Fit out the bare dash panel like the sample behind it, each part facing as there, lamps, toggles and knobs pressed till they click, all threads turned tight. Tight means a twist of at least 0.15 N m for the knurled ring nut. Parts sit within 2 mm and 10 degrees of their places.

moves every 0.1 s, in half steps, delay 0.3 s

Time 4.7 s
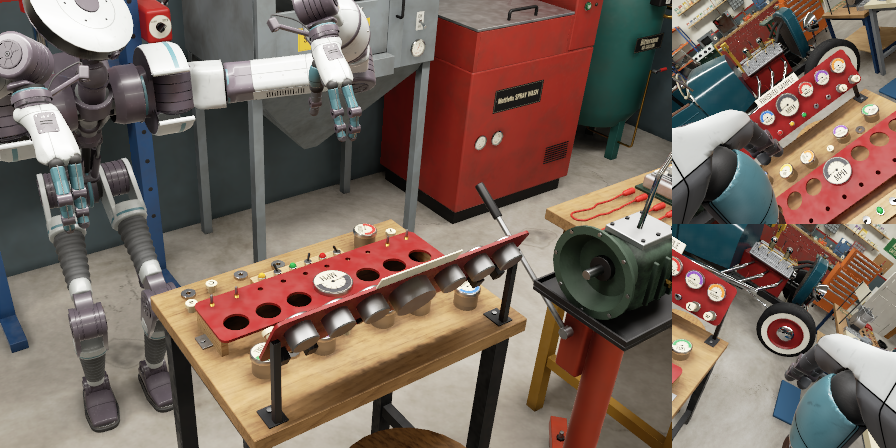C530 R387654540500600500546500411119t521486652i530630654m506630655e269648559 L501649625500600500453500588119t521514652i530370654m506370654e517660738

hold
R500496500e505510496 L500496500
R500484500e518516491 L498484501e503502486
R499468503e525514488 L498468501e505504474
R498456501e532510489 L500456500e503504460
R500458500e526502494 L501458502e501494471
R501462502498500501500e520492496 L498462501500500500500e500484483
R501458502e517484500 L498460501499500498500e499474487
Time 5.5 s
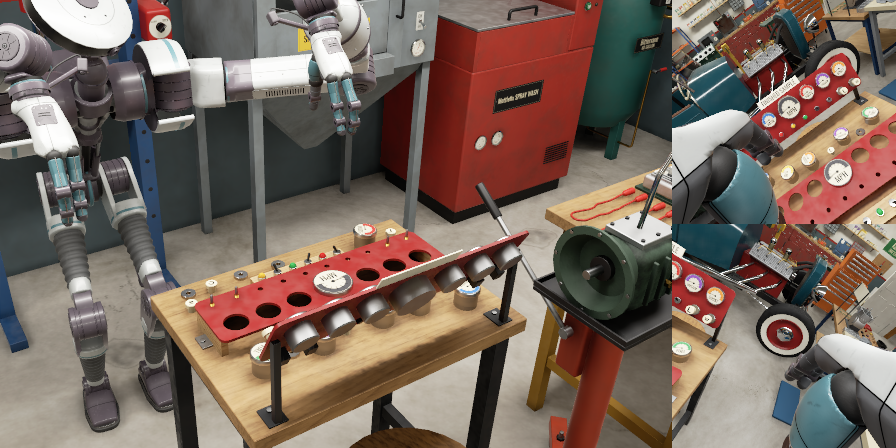C530 R387649540501600500546499411119t521486652i530630654m506630655e272650558 L501644625500600499453501588119t521514652i530370654m506370654e517660735

R501460502e517482500 L500458500e499474486
R500460500e515482500 L500458500e498474484
R502454499e517478500 L501454497e497470482
R502452499e518476501 L500452500e498468484
R500450500e518476501 L500452500e497468482
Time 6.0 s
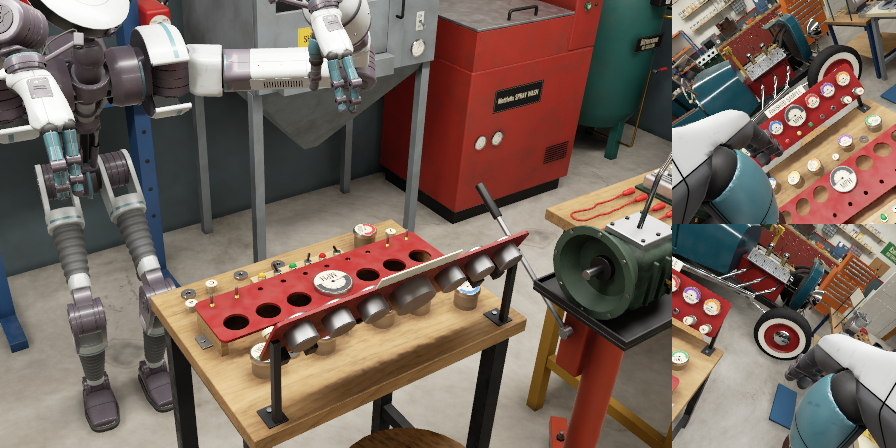C530 R387638540501600499546499411119t521486652i530630654m506630655e278648557 L501633625500600499453501588119t521514652i530370654m506370654e517656730

R500452500e518476501 L500452500e497468482
R500456500e518478501 L500456500e497470482
R501464497e520486501 L499464498e497476482
R501474497e520496501 L501472497e497484482
Re519506503 L503486497e496492489
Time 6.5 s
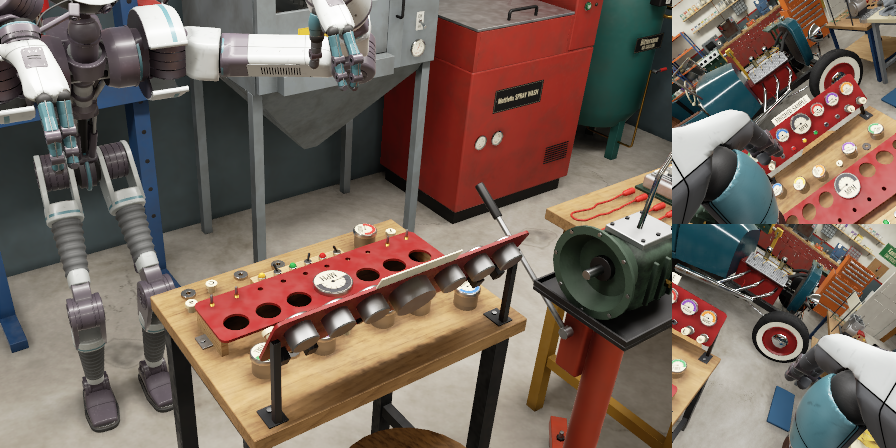C530 R387624540501600499546499411119t521486652i530630654m506630655e283640557 L501620625500600499453501588119t521514652i530370654m506370654e516646724

R501500497503500501500 L501498497e496502491
L499504498503500501500e499502498
R500504500 L500504500503500501500e500502496
hold
hold
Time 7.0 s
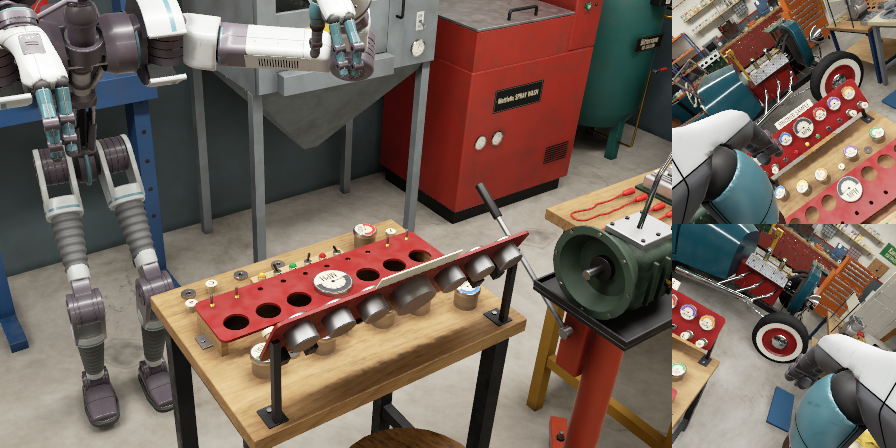C530 R387621540500600500546500411119t521486652i530630654m506630655e287640558 L501616625500600499453501588119t521514652i530370654m506370654e515644722

B500501500
B500504500
B501508500
B501513500
B501518500
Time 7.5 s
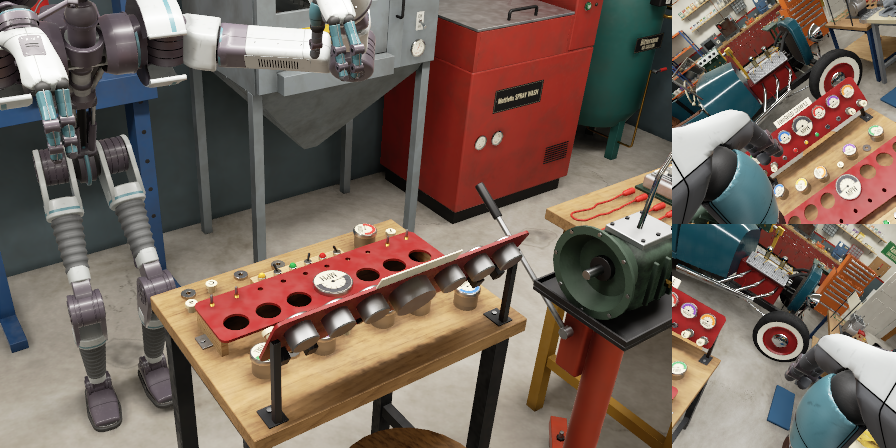C530 R387621540500600500546500411119t521486652i530630654m506630655e287641558 L501616625500600500453500588119t521514652i530370654m506370654e516645722

B501522500
B502526500
B502529500
B502532500
B502535500
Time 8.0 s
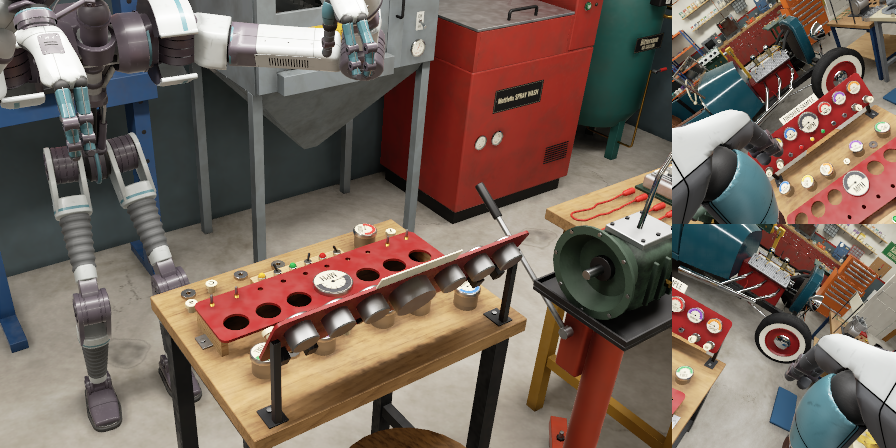C530 R395621543500600500546500411119t521486652i530630654m506630655e294641560 L509616628500600500453500588119t521514652i530370654m506370654e522645724

B502537500
B503539500
B503539500
B503540500
B502540500
